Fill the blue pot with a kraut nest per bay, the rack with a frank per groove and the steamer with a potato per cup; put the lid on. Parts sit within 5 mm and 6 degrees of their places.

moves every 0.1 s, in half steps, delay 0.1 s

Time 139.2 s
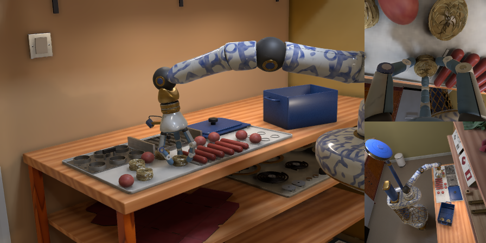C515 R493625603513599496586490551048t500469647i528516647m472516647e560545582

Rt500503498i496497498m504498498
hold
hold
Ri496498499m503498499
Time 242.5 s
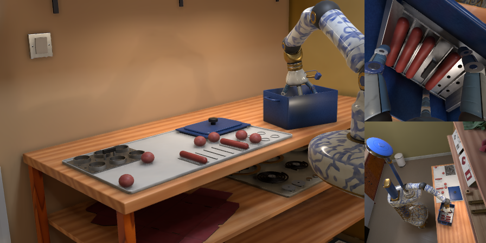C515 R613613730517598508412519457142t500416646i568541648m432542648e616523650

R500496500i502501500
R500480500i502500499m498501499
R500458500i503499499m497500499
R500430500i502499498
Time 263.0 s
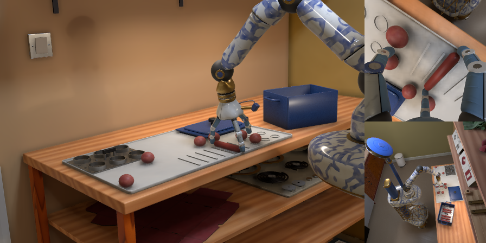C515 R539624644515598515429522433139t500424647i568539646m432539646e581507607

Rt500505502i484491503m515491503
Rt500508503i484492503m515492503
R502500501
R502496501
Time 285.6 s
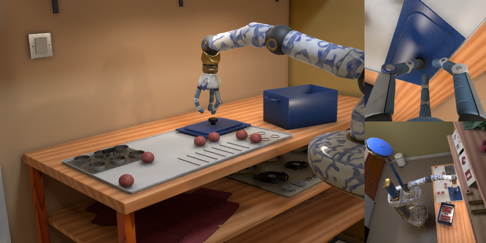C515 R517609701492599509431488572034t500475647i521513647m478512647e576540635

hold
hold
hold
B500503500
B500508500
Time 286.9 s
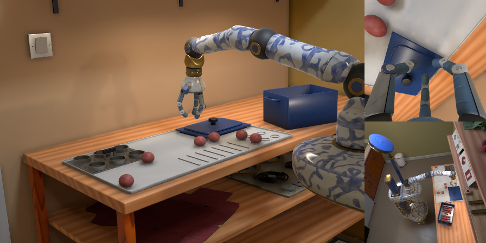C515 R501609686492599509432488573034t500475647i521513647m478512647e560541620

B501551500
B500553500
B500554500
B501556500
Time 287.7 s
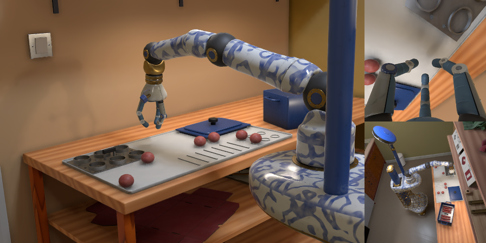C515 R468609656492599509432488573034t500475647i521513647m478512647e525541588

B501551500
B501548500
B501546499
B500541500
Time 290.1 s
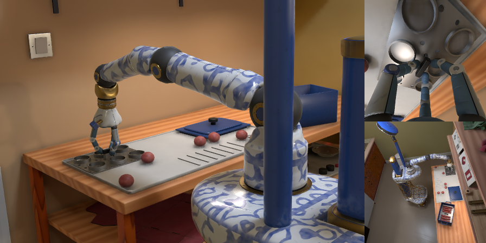C515 R432622623492599509432488572025t500480647i517510647m482510647e490546557

Ri496497500m504497500
Ri496497500m504497500
Ri495497500m504497500
Ri495497500m505498500
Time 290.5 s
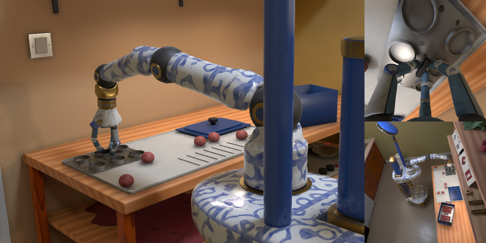C515 R432622623492599509432488572018t500479647i512507647m487507647e490546557

Ri495497500m505498500
Ri495497500m505497500
Ri495497499m505497500
Rt500501499i497498498
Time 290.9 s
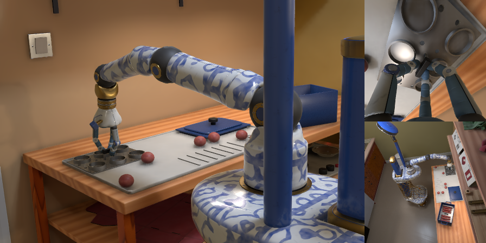C515 R432622623492599509432488572011t500479647i508505648m491505647e490546557

Rt500509496i489493492m510494493
Rt500517492i480488484m519489484
Rt500523489i474484478m525485478
R500496500
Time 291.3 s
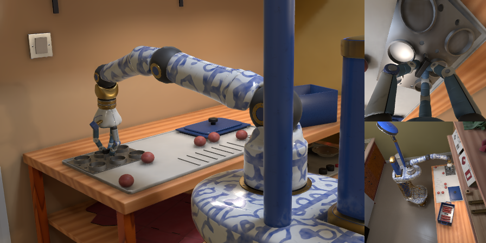C515 R432622623492599509432488572006t500480646i505503646m494503646e490546557

R500488500t500521489m524486480
R500478500
R500464500
R500452500
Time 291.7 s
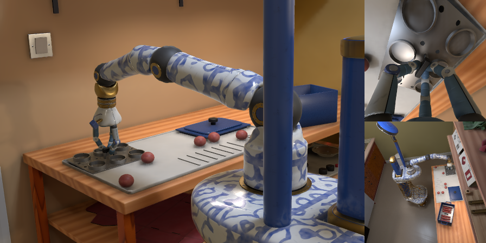C515 R432621623492599509432488572005t500481646i505503646m495503646e490546557

R501452498
R501464498
R500480500
hold
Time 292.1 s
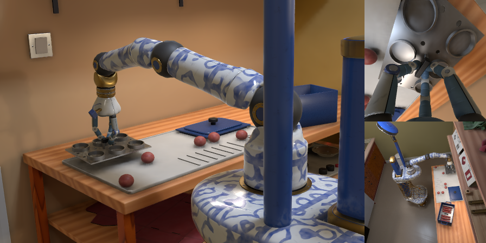C515 R432612622492599509432488572005t500481646i505503646m494503646e491543557

hold
hold
R509480501500502500500
R522466503500504500500
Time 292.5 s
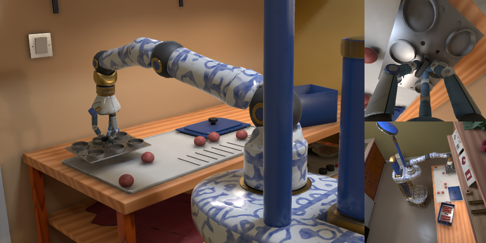C515 R432612623492599509432488572005t500481646i505503646m494503646e491543557

R549460510500508500500
R572460516498512499500
R587458519498514499500
R594456519498514499500
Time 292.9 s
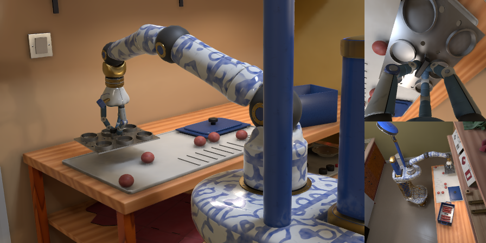C515 R442605625493599509436488576005t500481646i505503646m494503646e496531556

R598454520498516499500
R596454521497516498500
R593456521498516496500
R593456521500516497500
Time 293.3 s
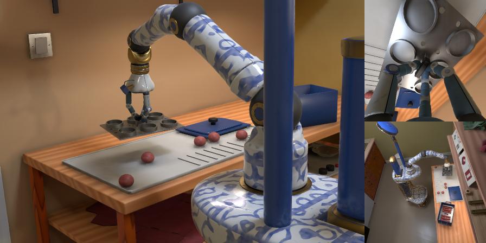C515 R463596629494599509445489583005t500481646i505503646m494503646e505518555

R591456520500514497500
R583460517498512499500
R564470513498510499500
R542478510500508497500
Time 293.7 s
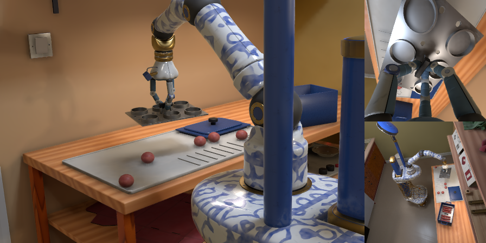C515 R482587634496600509455490589005t500481646i505503646m494503646e514511554

R519488504i475485480
hold
hold
R500496500
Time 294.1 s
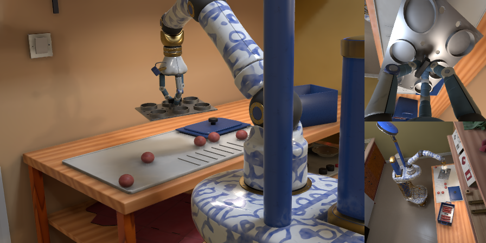C515 R488585635497600509458491590005t500481646i505503646m494503646e516509554

hold
B500497500
B500492500
B500486500
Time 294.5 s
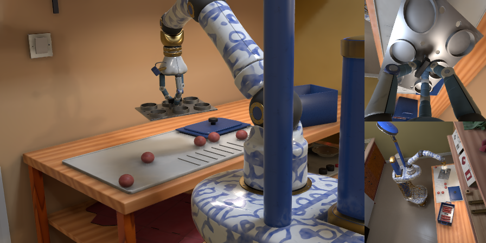C515 R488585635498600509458491590005t500481646i505503646m494503646e517510554

B500481500
B500475500
B500470500
B499465500
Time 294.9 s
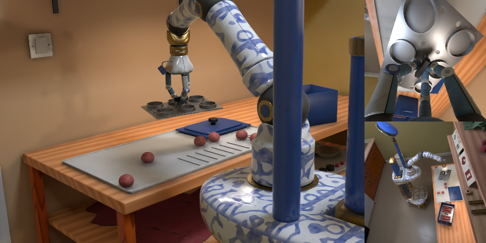C515 R494585641498600509458491590005t500481646i505503646m494503646e522510560

B499461500
B500456501
B500453501
B499451500
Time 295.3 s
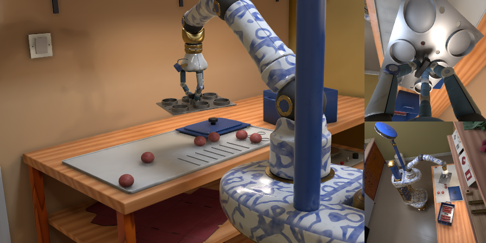C515 R507585652497600509457491590005t500481646i505503646m494503646e535510572

B499448500
B500445500
B500442500
B499442500
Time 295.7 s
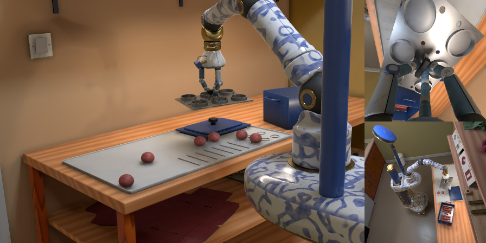C515 R523585668497600509457491590005t500481646i505503646m494503646e552510587

B499441501
B500441501
B500441500
B499443500
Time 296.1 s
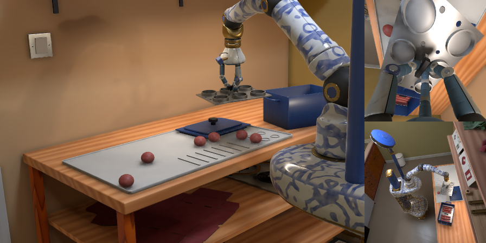C515 R542585686497600509457491590005t500481646i505503646m494503646e571510605

B499445500
B500447500
B500449500
B500451501
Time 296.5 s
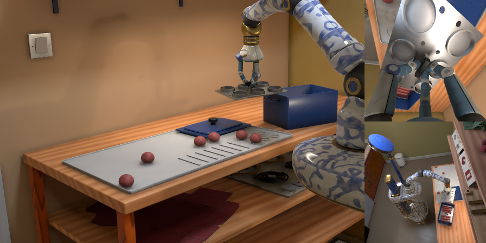C515 R558585701497600509457491590005t500481646i505503646m494503646e589510622

B499455501
B499460500
B500464500
B500468500
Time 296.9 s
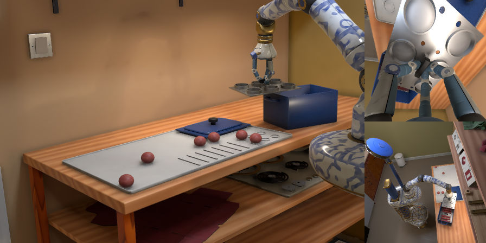C515 R575585717497600509457491590005t500481646i505503646m494503646e604510636

B500473500
B500479500
B500484500
B500490500
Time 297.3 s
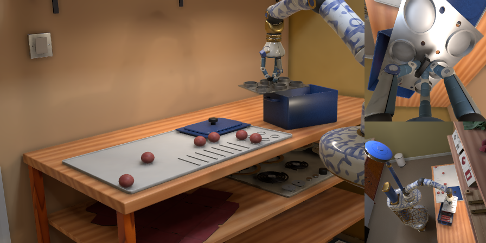C515 R584585725497600509457491590005t500481646i505503646m494503646e612510644

B500496500
hold
hold
hold
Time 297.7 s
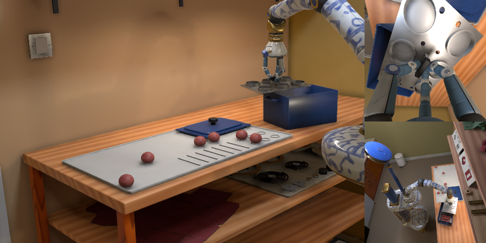C515 R585585727497600509457491590005t500481646i505503646m494503646e614510646

R520498502
R543500505
R571502511
R588504513500500503500
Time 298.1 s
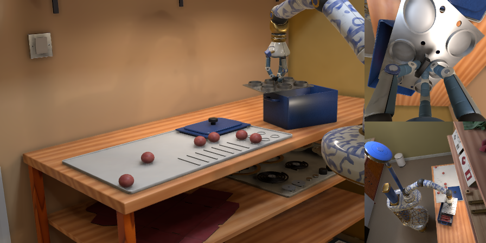C515 R590585727497600509457491590005t500481646i505503646m494503646e616509646

R588504513
R575506511
R549510507500498500500
R524516500
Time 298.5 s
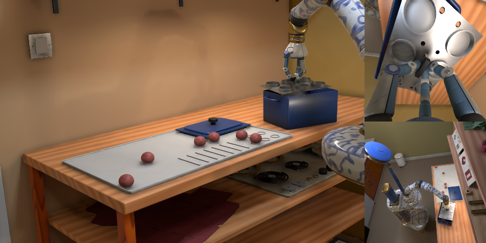C515 R608587730496599509457490590005t500481646i505503646m494503646e624506647

R512520494
R504520491
R501520496
R500520500
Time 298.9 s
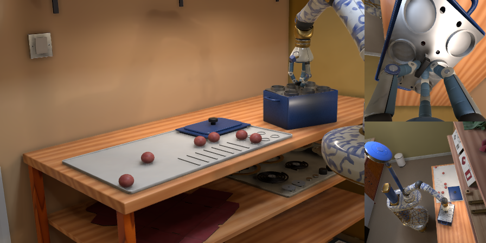C515 R612592730496599509456490589005t500481646i505503646m494503646e625506648

R500512500
hold
hold
hold
